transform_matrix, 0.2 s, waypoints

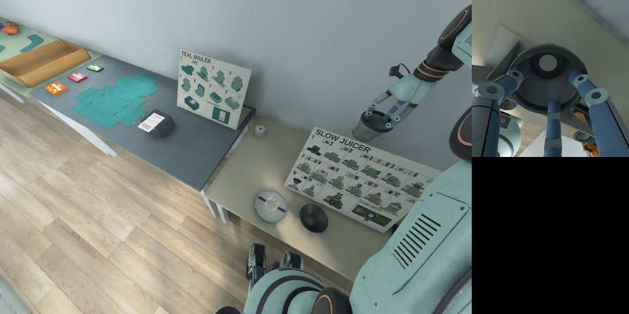R 547 -170 1076, -1 0 -100, -22 -97 0, 55, tips 0 -40 154, 25 21 156, -25 21 157. Base. Camera 42 226 1462, 52 12 -85, 23 -97 0
matrix: 0.974 -0.225 -0.007 0.547 -0.225 -0.974 0.001 -0.170 -0.007 0.001 -1.000 1.076; gripper: 0.055; thumb: 0.000 -0.040 0.154; index: 0.025 0.021 0.156; middle: -0.025 0.021 0.157
base: 0.000 0.000 0.000

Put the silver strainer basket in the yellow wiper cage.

matrix: 0.973 -0.230 -0.012 0.526 -0.230 -0.973 -0.001 -0.194 -0.012 0.003 -1.000 1.120; gripper: 0.105; thumb: 0.000 -0.067 0.152; index: 0.042 0.040 0.155; middle: -0.041 0.039 0.155
